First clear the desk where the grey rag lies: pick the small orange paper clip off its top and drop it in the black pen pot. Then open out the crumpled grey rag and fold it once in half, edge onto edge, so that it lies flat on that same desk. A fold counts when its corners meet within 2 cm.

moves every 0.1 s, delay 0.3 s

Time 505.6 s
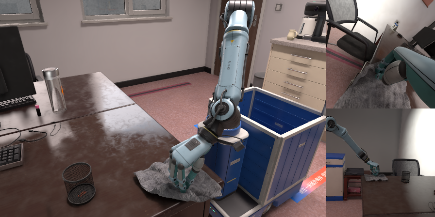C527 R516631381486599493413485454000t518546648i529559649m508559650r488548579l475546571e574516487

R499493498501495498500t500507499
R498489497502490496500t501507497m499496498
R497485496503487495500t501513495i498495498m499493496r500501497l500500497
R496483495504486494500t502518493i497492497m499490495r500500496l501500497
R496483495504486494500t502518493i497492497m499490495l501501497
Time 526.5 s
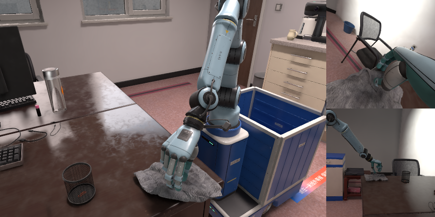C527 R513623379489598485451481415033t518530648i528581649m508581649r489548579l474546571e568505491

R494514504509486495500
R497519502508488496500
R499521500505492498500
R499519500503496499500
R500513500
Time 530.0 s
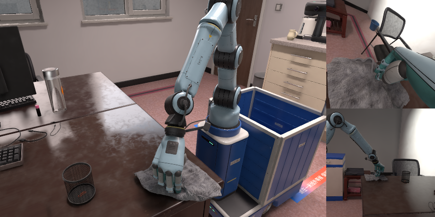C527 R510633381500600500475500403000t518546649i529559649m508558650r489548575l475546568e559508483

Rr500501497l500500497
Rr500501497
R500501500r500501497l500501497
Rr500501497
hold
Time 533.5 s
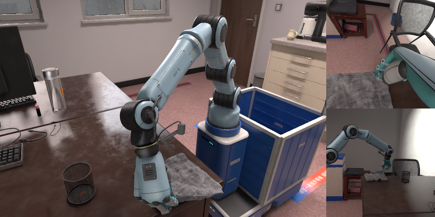C527 R505628361530591530501532405000t518547648i529559649m509558650r488551567l474549561e540530458

R499505497
hold
hold
hold
Rt501516494i497493497m498493496l500500501
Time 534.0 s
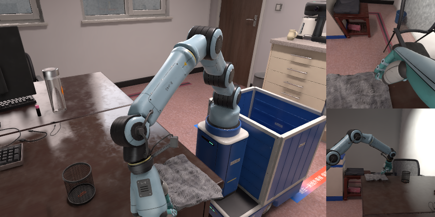C527 R505632358533588533504534406000t518547648i529559649m509558650r488551567l474549561e537536453

Rt500507497i499501499m499502498r500498505l501498503
Rt500496499i500510500m499511499r500497510l501498505
Rt500491500i500511500m500514500r500498506l501498508
Rt500489501i500511500m500512501
Rt500494501i500505500m500505500r500500502l501500504
Rt500499500
Rr500500502
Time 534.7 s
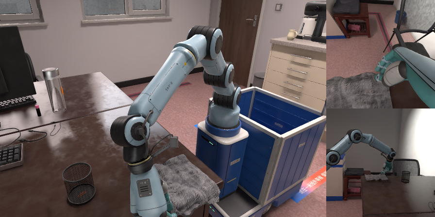C527 R505632358533588533504534406014t518540648i528571649m508572649r488548575l474547569e537536453

Rt500497500i500503500m500503500r500500502l500500501
R500499500t500496500m500504500
Ri500503500
hold
R500499499t500497500i500503500m500503500
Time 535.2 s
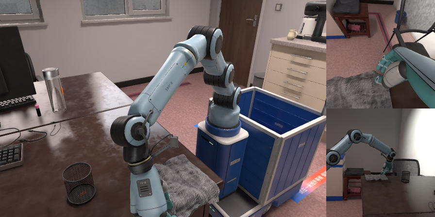C527 R505632358533588533504534406022t518536648i528575649m508576649r488548578l475547571e537536453

R499497498t500497500i500503500
R498493497499499501500t500497500i500503500m500503500
R497486496496498502500t500497500i500503500m500503500
R495476497493495504500
R494465499489493507500
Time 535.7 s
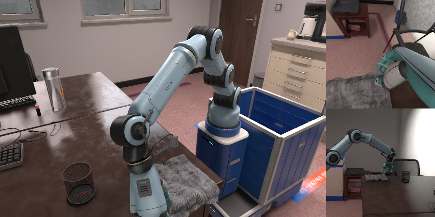C527 R504631357533589533504534406030t518532648i528579649m508580649r488548578l474547571e537536453

R496459506487491509500
R501456515486488510500
R504457523486487510500
R507458529486486509500
R508459530486486509500
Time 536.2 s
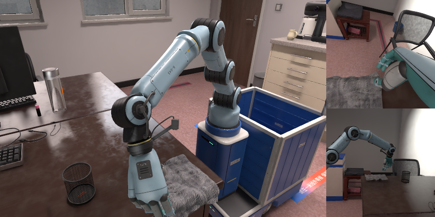C527 R502617358520596522512519403034t518530648i528581649m508582649r488548578l474547571e541527461

R508461530487486509500
R506467526490488508500
R504475520492491505500
R503484512495494503500
hold
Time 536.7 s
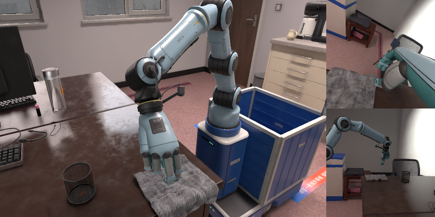C527 R504600369503600504531503405034t518530648i528581649m508582649r488548578l474547571e551512479

hold
hold
hold
hold
hold
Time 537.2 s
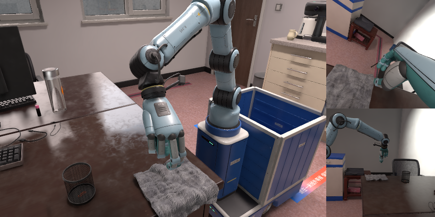C527 R505596372500600499536499407034t518530648i528581649m508582649r488548578l474547571e553510483

hold
R499506507500499500500t500499500i500501500m500501500
R497513516500497500500
R495524528500495500500
R494532536500493500500
R493538542501492500500
R492540545501492500500
R492541542501492500500
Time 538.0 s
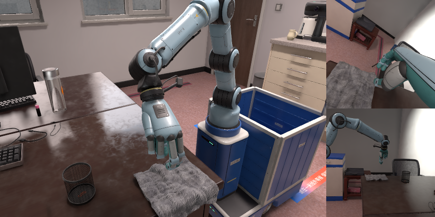C527 R504601379500600499539499408035t518529648i528582649m508583649r488548578l474547571e552509485

R493539538500492500500
R495539527
R498538517
R499535508501499500500
R500529503
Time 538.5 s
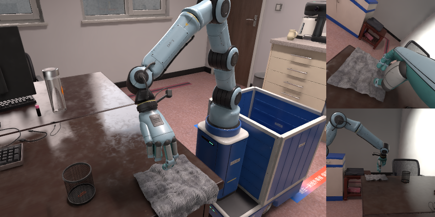C527 R500619396500600499550499414035t518529648i528582649m508583649r488548578l474547571e547510488

R500522502
R499516503
R495509508
R492504513
R492495514
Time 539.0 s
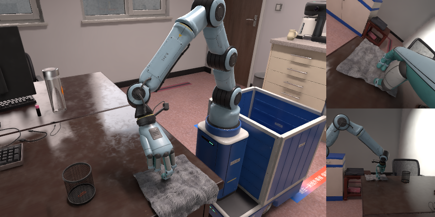C527 R500632400500600500552500414035t518529648i528582649m508583649r488548578l474547571e543513485

R494487511t500499500
R497475504
R500466497
R504460486500501500500
R508459475
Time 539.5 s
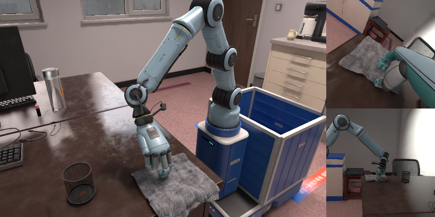C527 R497631404501600500552500414036t518529648i528583649m508583649r488548578l474547571e543511488

R511459465500502500500
R513458459
R513459458500502500500
R512463460
R510470468
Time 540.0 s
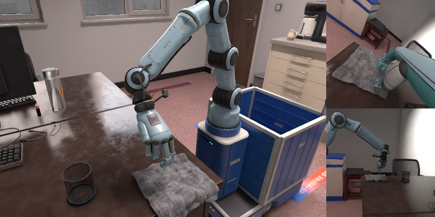C527 R500614395500600500550500414036t517529648i528583649m508583649r488548578l474547571e549509489

R508478477499501500500
R504488488
hold
R500499499
hold
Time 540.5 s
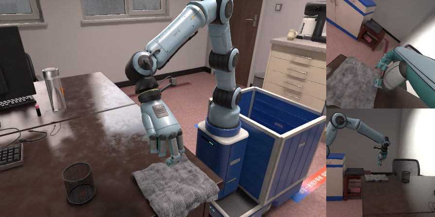C527 R504600381500600500549500413036t517529648i528583649m508583649r488548578l474547571e551510485

hold
R499506507
R497515515
R495526526500499500500
R494535535500498500500
R494541541
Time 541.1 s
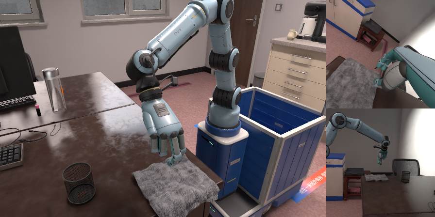C527 R504602382500600500548500413036t517529648i528583649m508583649r488548578l474547571e551509486

R494543541501498500500
R495543535501498500500
R496541526
R497538515
R499534506
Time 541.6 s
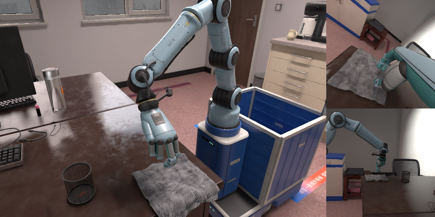C527 R502619398500600500551500414036t517529648i528583649m508583649r488548578l474547571e549509490

R500527502
R500520501
R500511500
hold
R499501502
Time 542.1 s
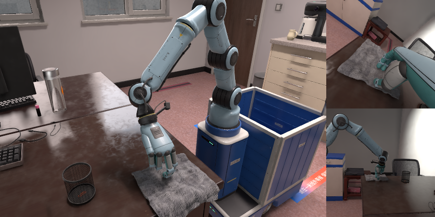C527 R501633402500600500551500414036t517529648i528583649m508583649r488548578l474547571e544512487

R497501504
R496501507
R495501509
R494501511
R494501511
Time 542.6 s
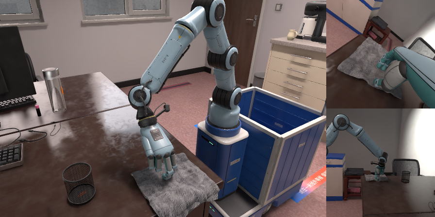C527 R500634403500600500551500414036t518529648i528583649m508583649r488548578l474547571e544512487

R495501509t501500501
R497501506
Ri499500500
R499500502
R500493501t500497500
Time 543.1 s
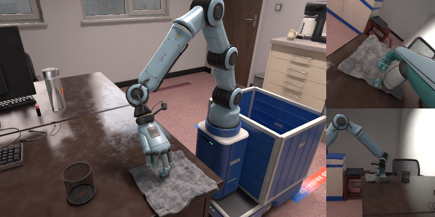C527 R498634407500600500551500414035t518530648i528583649m508583649r488548578l474547571e543512489

R500484500
R501472497i501500500
R501465494
R504462485t500501500
R506461475
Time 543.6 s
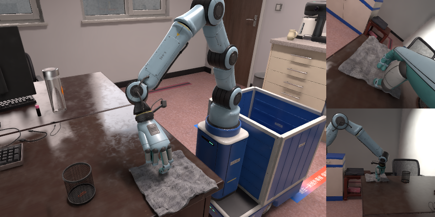C527 R498629407500600500551500414037t518528648i528583649m508583649r488548578l474547571e545511490

R509461466
R510461461
R510462461
R510466464
R508472471499500500500
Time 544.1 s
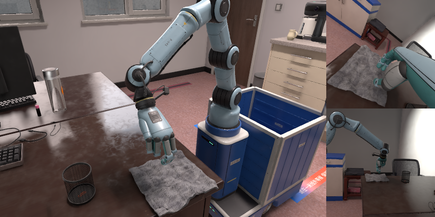C527 R500612396500600500551500414036t518529648i528583649m508583649r488548578l474547571e550509490

R506481480
R503490488
hold
hold
hold
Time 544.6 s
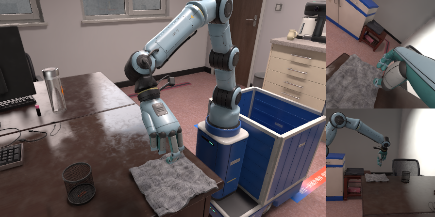C527 R504601384500600500551500414036t518529648i528583649m508583649r488548578l474547571e551509486

hold
R506505496502500501500t500498500i500502500m500502500
R513512490506500503500
R522522482511500506500
R529530476514500509500
R534535473516500510500
R534538473517500511500
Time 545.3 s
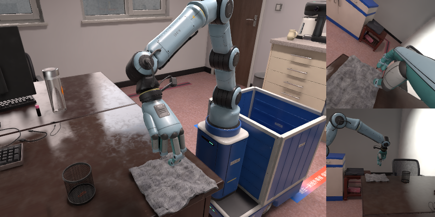C527 R506603382498600504551504414040t518527648i528584649m508584649r488548578l474547571e552510483

R528537478514500509500
R520537485510500507500
R512537493506500504500
R506537499
R501532504502499501500
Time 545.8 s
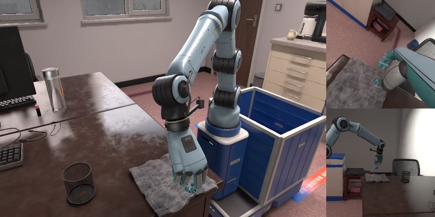C527 R519619372484595527549531418040t518527648i529585649m508585649r488548578l474547571e556516468

R497524508
R495515511
R494508512
R495502509
R497500504
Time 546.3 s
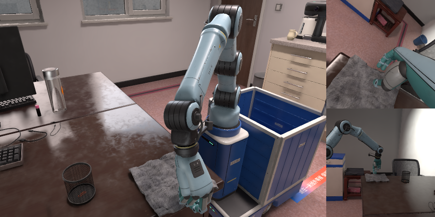C527 R520633373481593532548537421040t518527648i529585649m508585649r488548578l474547571e555520464

hold
hold
hold
R501500499t500503500i500498500m500499500
R501500498t500506500i500495500m500495500
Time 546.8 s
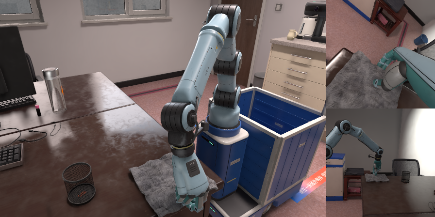C527 R519634376481593532548537420040t518527648i529585649m508585649r488548578l474547571e555519465

R502501497t500506500i500495500
R502501497t500505500i500495500m500495500
R502501497t500505500i500495500m500495500
R502500497t500505500i500495500m500495500
R502500497t500505500i500495500m500495500
R502500497t500505500i500495500m500495500
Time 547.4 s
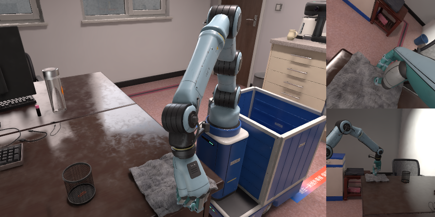C527 R519634375481593532548537420025t518535648i529577649m508578649r488548578l474547571e555520464

R501500497t500505500i500494500m500495500
R501500497t500505500i500494500m500495500
R501500497t500505500i500494500m500495500
R502501497t500505500i500494500m500495500
R502501497t499505500i499497500m500495500
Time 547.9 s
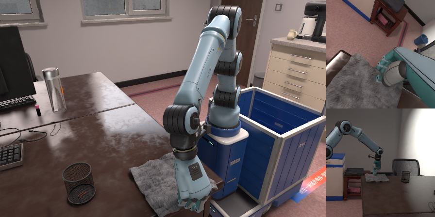C527 R520634373481593532548537420009t518543648i529569650m508570649r488548578l474547571e555520463

R502501497t499506499i499500499m500495500
Rt500506499m500495500
Rt500507500m500494500
Rt500504499m499496499
Rt501509497i500496499m499495497r500500499l500500499
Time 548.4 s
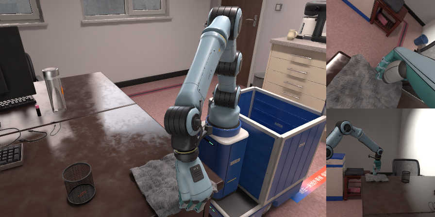C527 R521635372481593532548537420000t518548649i528565649m508563650r488548578l474547571e555521462

Rt501516494i499492498m499491495r500500496l501500497
R500499500t502521493i498491498m499489495
R499493501498500499500t502520493r500500497l501501497
R498485503496500498500r500500497l501501497
R496477507492501495500i499493497r500500497
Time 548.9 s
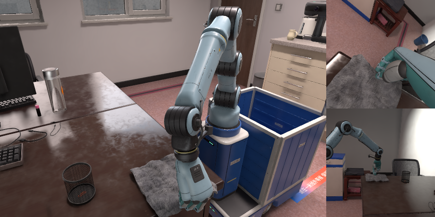C527 R521635372481593532548537420000t518549649i528563649m508562650r488548575l475547569e555521462

R494473509489501493500r500501497l500500497
R492473512486500492500r500501497l500500497
R492474514485500491500r500501497
R491476514485500491500r500501497l500501497
R492479513486500492500m499490495
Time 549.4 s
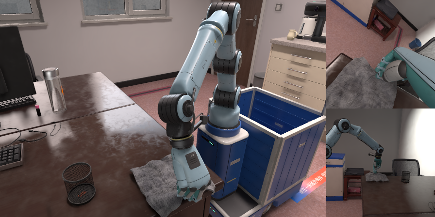C527 R519626374488597520550523417000t518550649i528562649m508561650r488549570l475548564e555516471

R493485510489500493500r500501498
R496490507493500495500r499502499l500501499
R497494504496500497500
R499497502
hold
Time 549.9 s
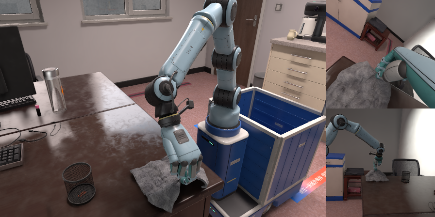C527 R517618378499600501551501414000t518550649i528562649m508561650r488550567l474549561e553511481

hold
hold
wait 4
R499500501497500498500
R499501503494500496500
R497502505489500493500
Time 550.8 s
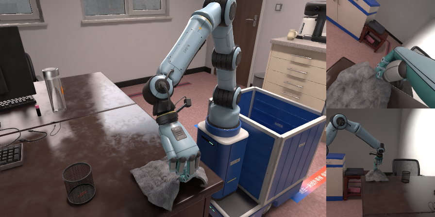C527 R517617379500600499551499414000t518550649i528562649m508561650r488551567l474550561e553511481

R497502506485500491500
R495502508482500489500
R495503508481500489500
R495503508481500488500
R495504508480500488500
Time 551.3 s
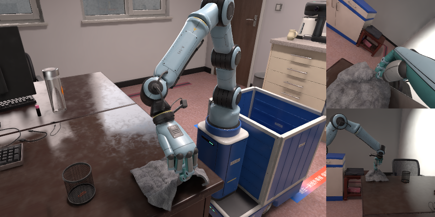C527 R516617380509599486551483416000t518550649i528562649m508561650r488551567l474550561e550511484

R495504508480500488500
R495504509480501488500
R494504510481500488500
R492505512480500488500
R491506514480500488500
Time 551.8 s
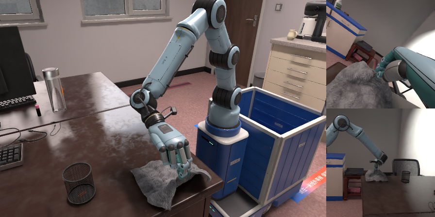C527 R515618382525587458545451426000t518550649i528562649m508561650r488551567l474550561e542515485

R490506517481500488500
R485505526484500489500
R480506535487500492500
R476507541
R476509541499499499500
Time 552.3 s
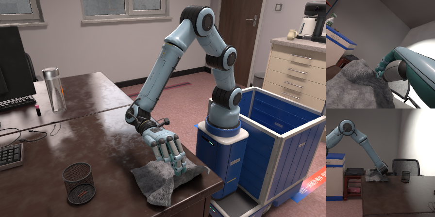C527 R512619387538566435534424444000t518550649i528562649m507560650r488551567l474550561e530523484

R480508535503499501500
R484506527505499502500
R491504516
hold
hold
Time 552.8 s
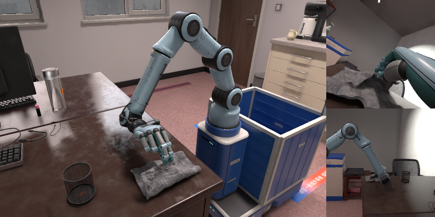C527 R502622403541559430530419449000t518550649i528562649m507560650r488551567l474550561e522526490

hold
hold
R499504505501500500500
R497508509502501501500
R495512513503502502500
R495513514503502502500
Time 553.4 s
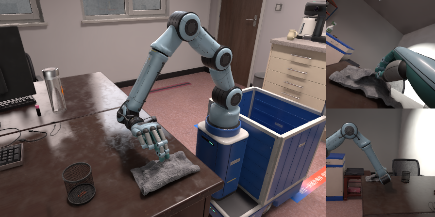C527 R500623406541561432531421447000t518550649i528562649m507560650r488551567l474550561e521526491

R496513513503502502500
R497512510503502502500
R498508506
hold
R500501501501500500500
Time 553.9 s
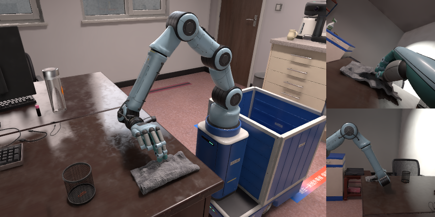C527 R498628411537565434532424443000t518550649i528562649m507560650r488551567l474550561e520526494

hold
hold
R500499504
R499499509
R498499512
